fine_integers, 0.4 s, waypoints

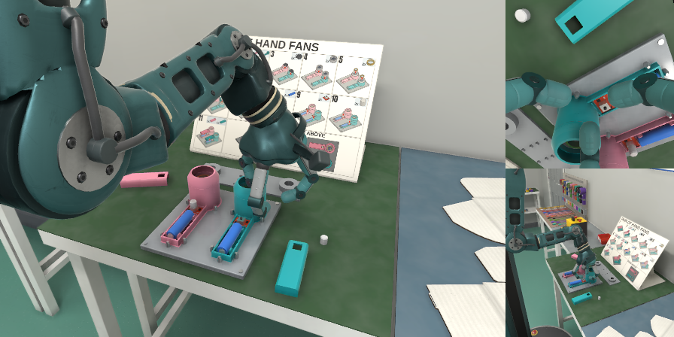R 311 45 84, -1 1 -100, -81 58 2, 35, tips 0 -26 137, 22 13 136, -22 13 136. Base. Camera -22 -266 422, 59 62 -51, 72 -69 0
31132,4458,8381,14317,-27916,-275,3465,0,-2587,13653,2209,1275,13615,-2209,1275,13627,0,0,0

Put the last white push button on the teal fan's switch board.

37623,-2247,3120,14197,-28065,23,3450,0,-2522,13689,2270,1286,13580,-2266,1235,13641,11,-1,-2
